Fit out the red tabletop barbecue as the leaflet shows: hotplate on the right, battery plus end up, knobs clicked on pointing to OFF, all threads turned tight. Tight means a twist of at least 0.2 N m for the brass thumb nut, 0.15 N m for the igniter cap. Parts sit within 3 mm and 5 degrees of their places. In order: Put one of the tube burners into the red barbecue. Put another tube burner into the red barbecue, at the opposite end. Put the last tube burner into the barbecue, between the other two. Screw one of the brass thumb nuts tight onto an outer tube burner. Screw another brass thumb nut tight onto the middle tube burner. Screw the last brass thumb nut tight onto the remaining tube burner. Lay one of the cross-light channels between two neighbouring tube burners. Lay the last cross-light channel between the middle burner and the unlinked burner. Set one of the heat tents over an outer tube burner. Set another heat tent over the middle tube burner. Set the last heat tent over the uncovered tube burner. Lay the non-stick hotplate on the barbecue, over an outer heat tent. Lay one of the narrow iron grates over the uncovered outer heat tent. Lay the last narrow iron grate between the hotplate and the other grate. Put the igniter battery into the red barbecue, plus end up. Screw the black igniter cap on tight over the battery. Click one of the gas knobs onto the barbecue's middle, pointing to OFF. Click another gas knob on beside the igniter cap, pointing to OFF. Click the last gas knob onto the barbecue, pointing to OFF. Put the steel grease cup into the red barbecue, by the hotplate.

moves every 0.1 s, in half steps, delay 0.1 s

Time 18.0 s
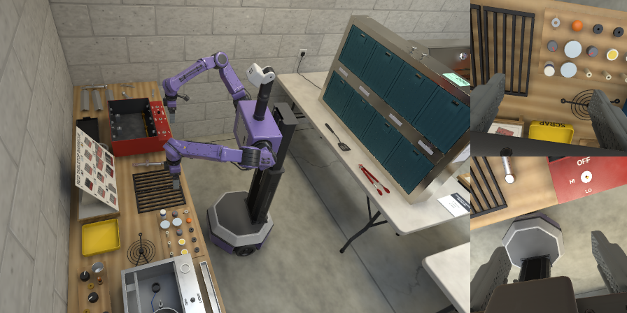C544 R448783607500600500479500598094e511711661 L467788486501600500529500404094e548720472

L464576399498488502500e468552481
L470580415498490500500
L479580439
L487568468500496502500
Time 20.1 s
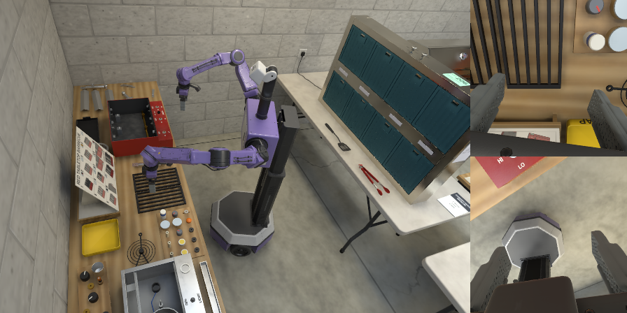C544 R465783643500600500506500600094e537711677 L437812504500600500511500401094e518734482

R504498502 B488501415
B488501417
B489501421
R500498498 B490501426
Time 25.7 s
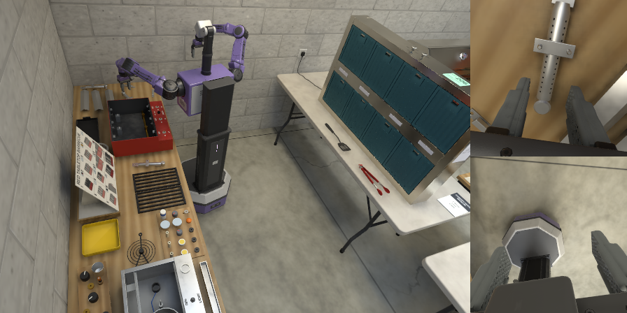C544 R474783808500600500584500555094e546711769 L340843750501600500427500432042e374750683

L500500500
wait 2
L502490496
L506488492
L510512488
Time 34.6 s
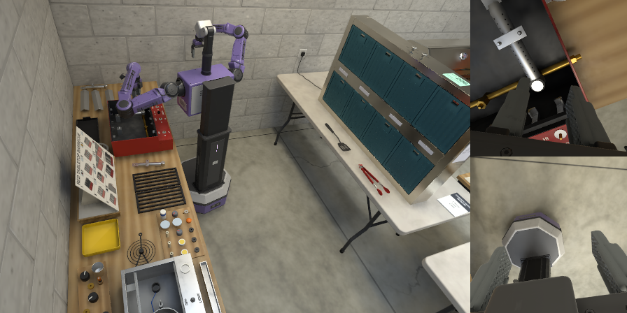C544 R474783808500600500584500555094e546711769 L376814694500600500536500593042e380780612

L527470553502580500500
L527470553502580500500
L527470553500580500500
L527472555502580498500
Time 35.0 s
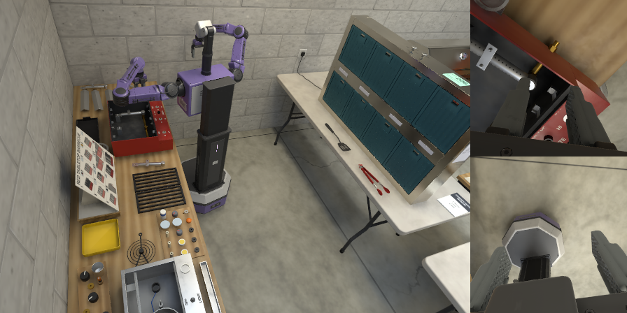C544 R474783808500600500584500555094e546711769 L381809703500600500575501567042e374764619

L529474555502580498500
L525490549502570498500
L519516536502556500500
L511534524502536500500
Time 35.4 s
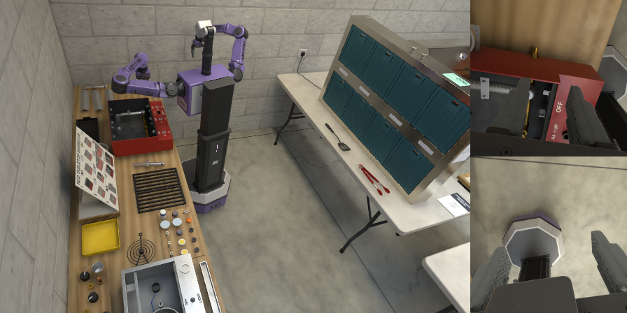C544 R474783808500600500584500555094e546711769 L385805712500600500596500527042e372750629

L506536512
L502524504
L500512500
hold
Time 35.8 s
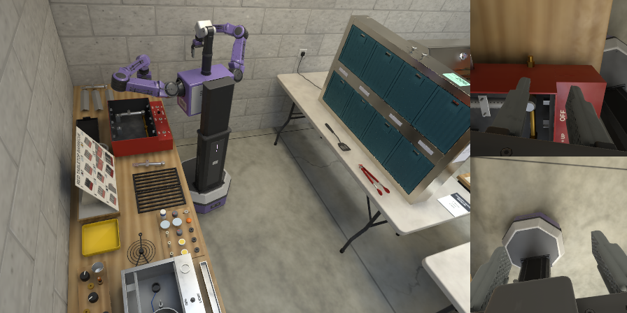C544 R474783808500600500584500555094e546711769 L387811714500600500599500516042e371748632

hold
hold
B501500504
B503500512
B506500522
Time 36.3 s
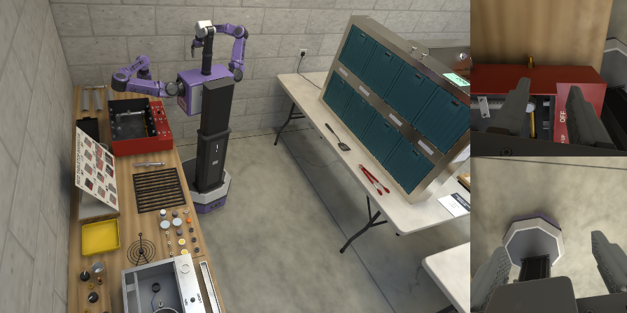C544 R473783808500600500583500555094e546711769 L386811714500600501599500516042e371749632

B508500531
R496500500 L498502498 B511500539
B513501548
B515501556
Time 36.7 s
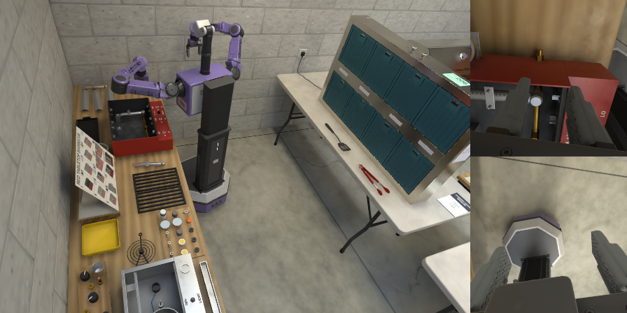C544 R461783808500600500579500561094e537711774 L382811708500600501597500524042e373749624

B517501563
R498500498 L498500498 B519501568
B520501574
B521502579
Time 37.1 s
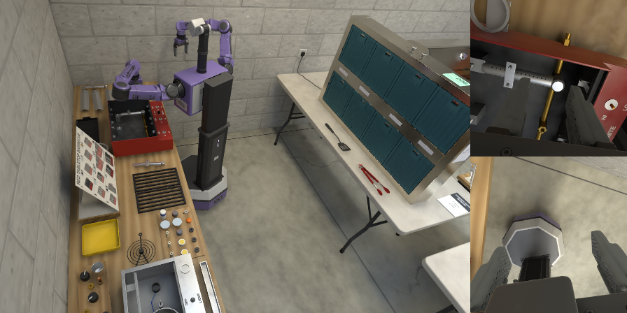C544 R435782805500600500568500574094e515711784 L374811693500600501592500540042e379749609

R498500498 B523502584
B524502587
B524502588
B524502590
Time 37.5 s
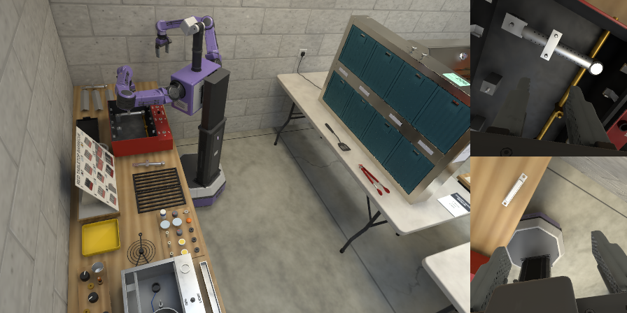C544 R401783793500600500549500587094e483711791 L366811670500600501580500559042e391749590

B525502590
B525502589
B524502588
B523502586
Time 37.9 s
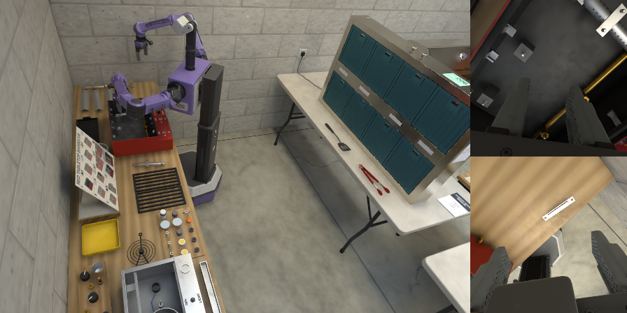C544 R368783772500600500526500597094e448711791 L365811645500600500563500577042e408749573

B522502583
B521502578
B520502572
B519501566
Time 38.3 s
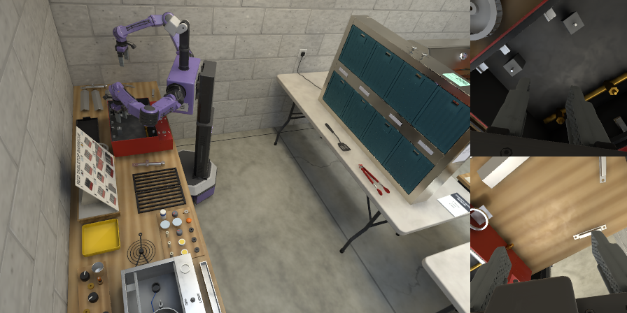C544 R342783746500600500503500600094e416711783 L369811621500600500544500590042e428749561

B517501559
B514501553
R502498502 B512501546
L502498502 B510501537
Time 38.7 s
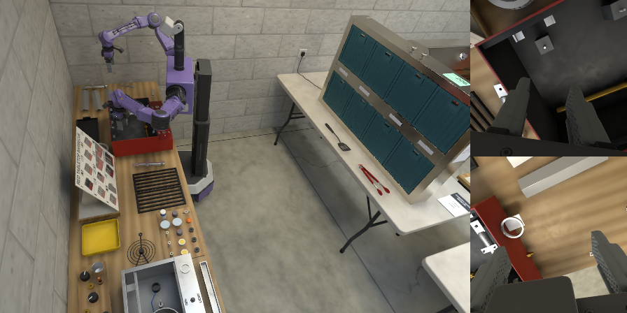C544 R328783723500600500486500599094e394711772 L375811605500600500528500596042e443749556

B508501528
R500500504 B505501518
L498500502 B502501510
R502500504 B500501509
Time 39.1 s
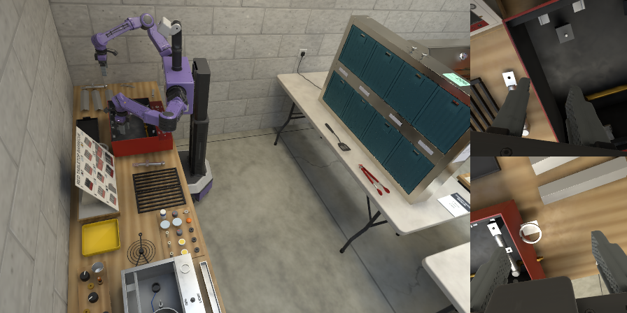C544 R322783711500600500478500597094e384711766 L379811597500600500520500598042e451749554

L500498502 B500501521
L502498500 B500501539
R500500496 B500501556
R500500492 L502502496 B500501567
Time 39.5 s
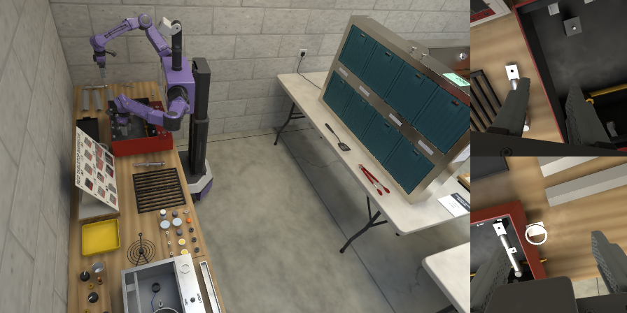C544 R321783705500600500472500596094e380711762 L384811594500600500514500599042e458748554

B500501572
L502500500 B499501570
B499501562
B499501549
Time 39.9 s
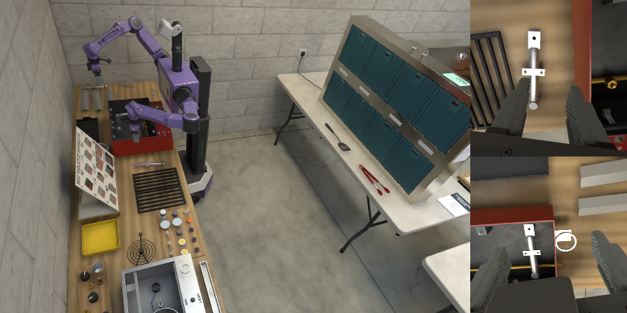C544 R321783678500600500455500589094e368711745 L403811581499600500495500600042e484749557

B500501531
R498500504
L496500502
hold
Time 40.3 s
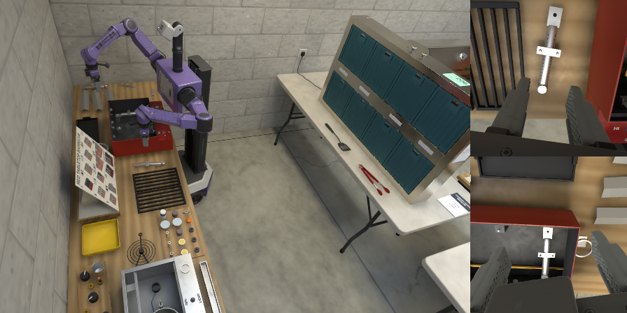C544 R323783664500600500446500584094e362711736 L415811576499600500485500599042e497749560

hold
hold
hold
R500500500
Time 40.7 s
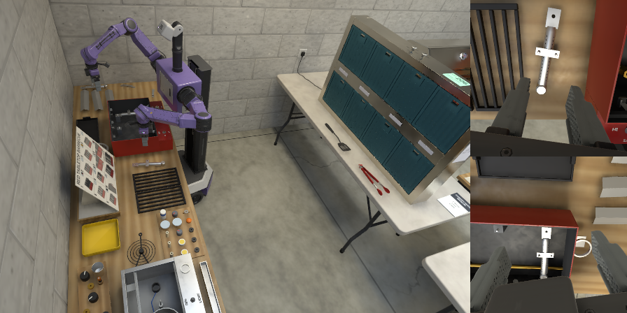C544 R322783665500600500447500584094e363711737 L414811577499600500486500599042e496748560

hold
hold
hold
hold
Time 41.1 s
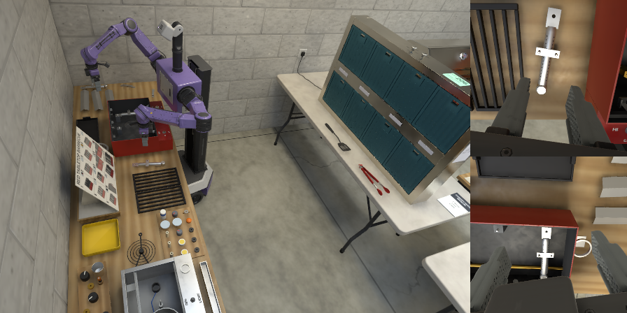C544 R322783665500600500447500584094e363711737 L414811577499600500486500599042e496749560

L504514500 B500500500
L510530502
L520562502
L528586503500498500500
L536608505
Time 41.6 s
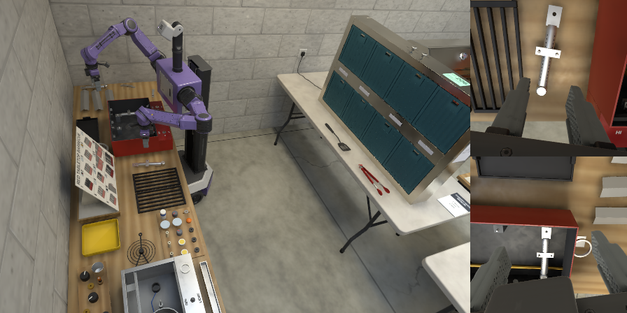C544 R322783665500600500447500585094e363711737 L415816577500600500486500599042e497751560

L536614505
L532604505
L526586503500498500500
L516560502
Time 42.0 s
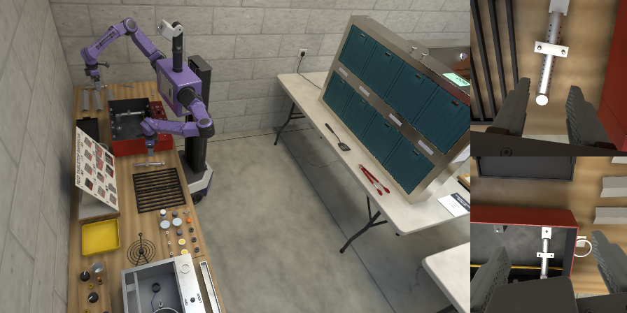C544 R322783665500600500447500584094e363711737 L421835577500600500485500599042e500758559

L508538502
hold
L500506500
hold
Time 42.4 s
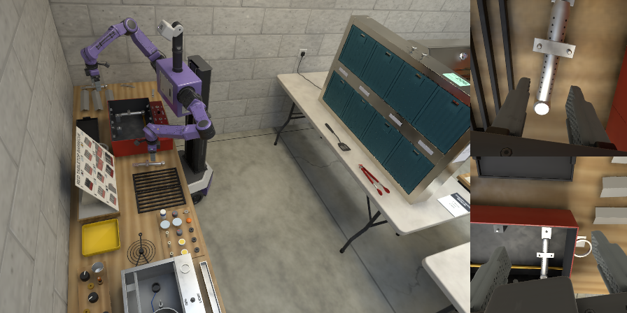C544 R322783665500600500447500585094e363711737 L423843578500600500484500599042e500760559

hold
hold
L496488500
L492486500
L484510498
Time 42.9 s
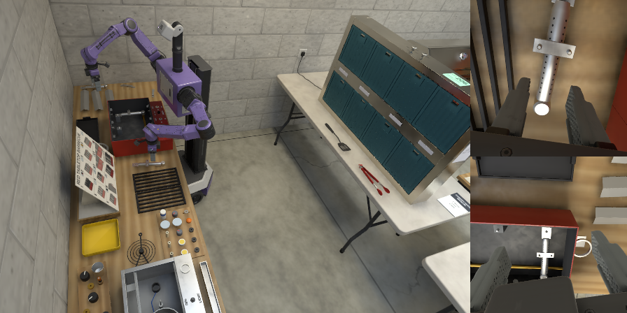C544 R322783665500600500447500585094e363711737 L423842578500600500484500599042e500760559

L482548498
L486576498
L492580500e456502487
L498566500
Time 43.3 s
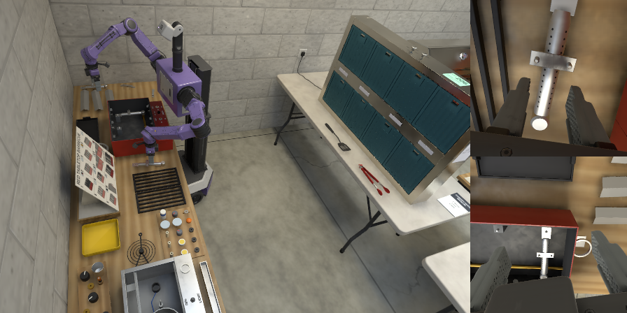C544 R322783665500600500447500585094e363711737 L420850577500600500484500599042e493757557

L500550500
L502536500
L500524502
L500514500
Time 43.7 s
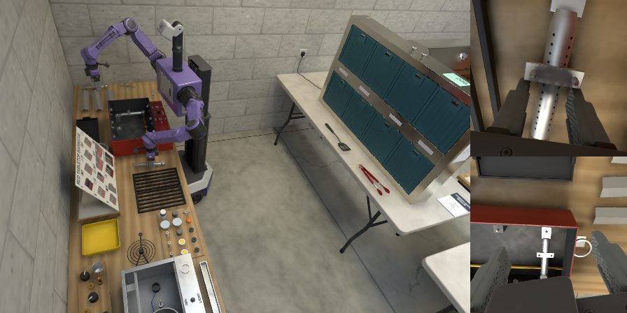C544 R322783665500600500447500584094e363710737 L420859577500600500484500599042e488758556

L500506500
hold
hold
L500500500500500500468
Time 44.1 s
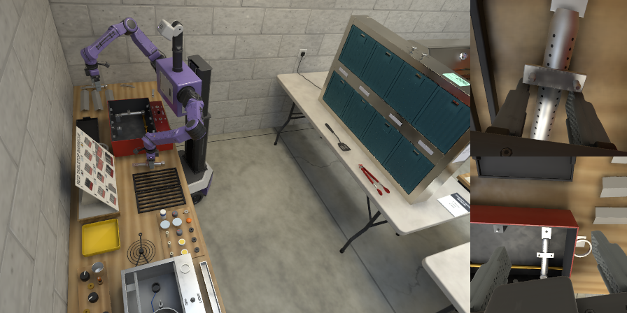C544 R322783665500600500447500585094e363710737 L420860577500600500484500599042e487759556

hold
hold
hold
L500496500
L500482500
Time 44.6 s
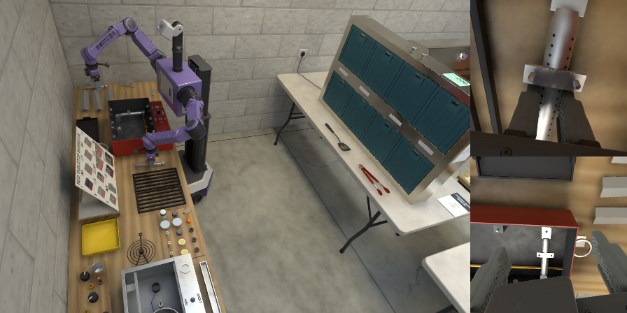C544 R322783665500600500447500585094e363710737 L420860577500600500484500599023e487759556

L500460500
L500424500
L500394502
L498370506
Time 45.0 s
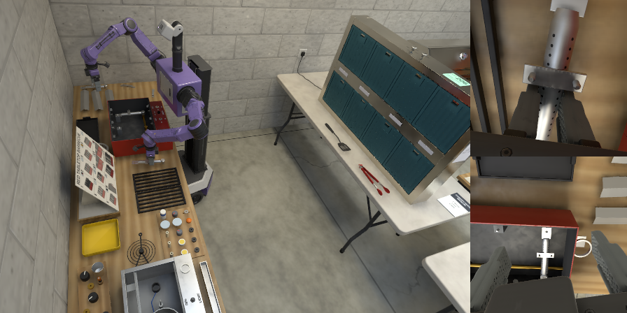C544 R322783665500600500447500585094e363710737 L420852577499600500484500599023e490758557

L494364512500498500500
L479366523e506472508
L465376539500494498500e474446501
L445392559500492498500
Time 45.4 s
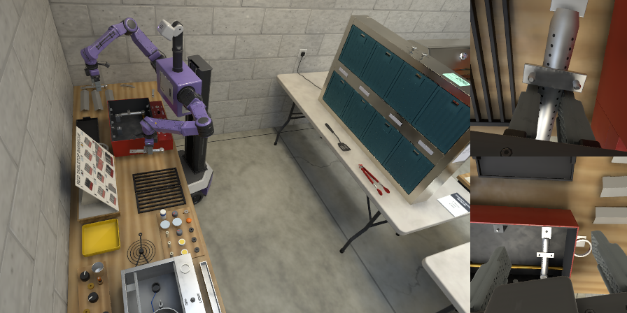C544 R322783665500600500447500585094e363711737 L418829579499600500483500599023e499756559

L432408574500488498500
L420424586500488500500
L414436592502486500500
L410444596502486502500
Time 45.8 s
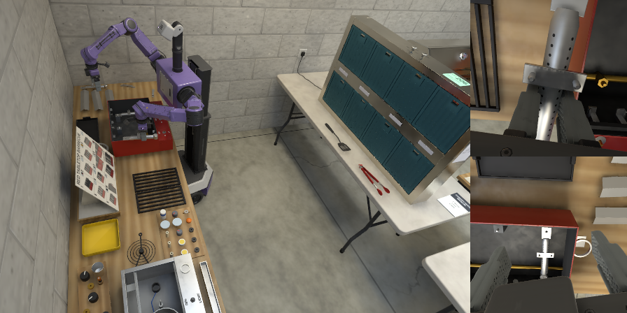C544 R322783665500600500447500585094e363711737 L407814591500600499476501597023e484740560

L412450598502486502500e383432547
L418462590502488502500e395450547
L432476578502490502500e411466544
L455496551e439484529
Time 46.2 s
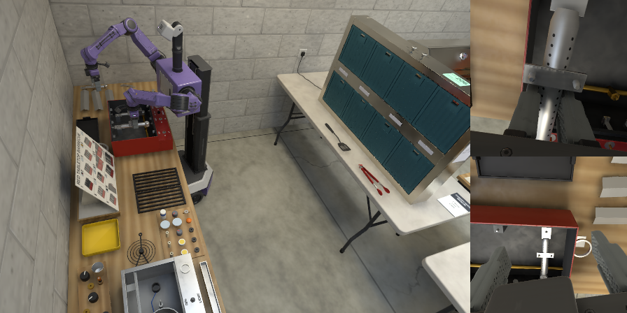C544 R322783665500600500447500585094e363711737 L392806607500600500469500595023e464727567

L477510527
hold
L500508502
hold
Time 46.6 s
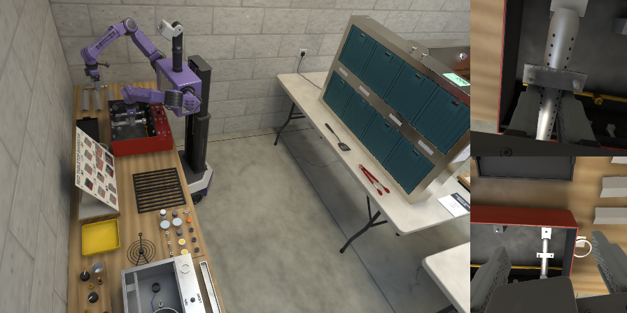C544 R322783665500600500447500584094e363711737 L388807612499600500467499594023e456725571

hold
hold
L506512502
L514532504
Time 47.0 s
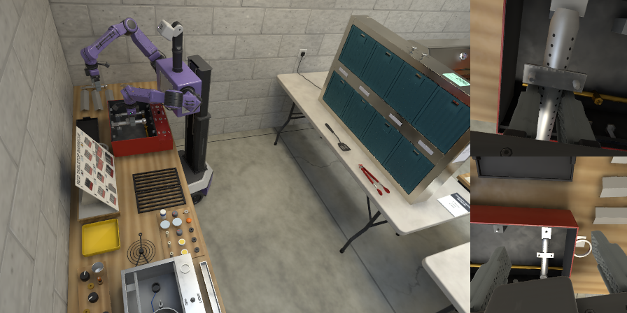C544 R322783665500600500447500585094e363711737 L388807612499600500467499594023e456725571

L522564509498500500500
L526588513
L520604510e464536491
L510608506e458544491
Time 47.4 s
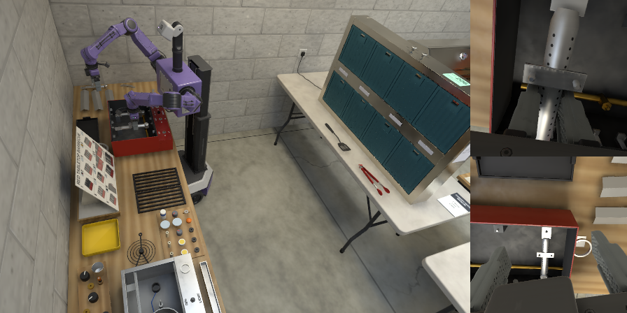C544 R322783665500600500447500585094e363711737 L391819613499600499467500594023e454727570

L502602502e456548493
L500592500
L500570500
L500548500
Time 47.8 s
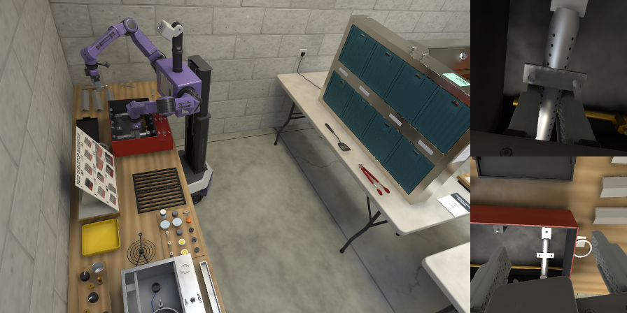C544 R322783665500600500447500585094e363711737 L392836614499600500467500594023e447735569

L500532500
L500526500
L500524500
L500520500
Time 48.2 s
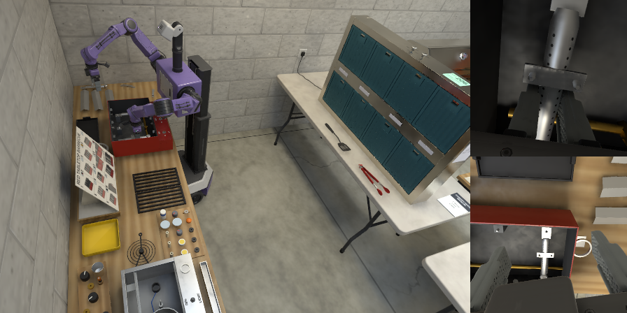C544 R322783665500600500447500585094e363711737 L392843614499600499467500594023e443738569

hold
L498508500500500500500
hold
hold
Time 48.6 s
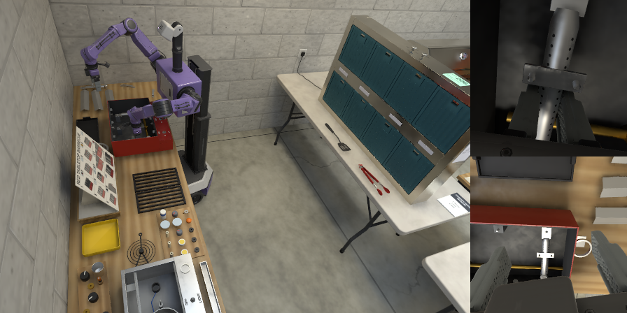C544 R322783665500600500447500584094e363711737 L392845614500600500467500595023e442739569

R494506512500500500460 L498500500500500502517
R485516528500502500460 L498496500
R471532557502504500460 L500484500
R460546581502508502478 L502464500
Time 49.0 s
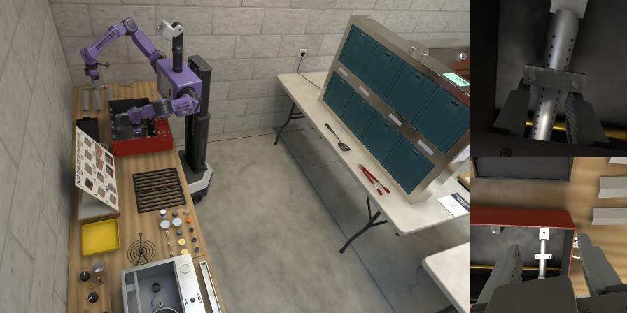C544 R321784668500600500447500585054e362711738 L392845614499600500468500595040e442739569

R452554599504508502500e486526562 L506430496500496500500e538468495
R447558605504508502500 L510402488500488500500e558454493
R447560607504508502500 L521386475500472500500e582446492
R447560607504508502500 L535386459500456500500e600448492
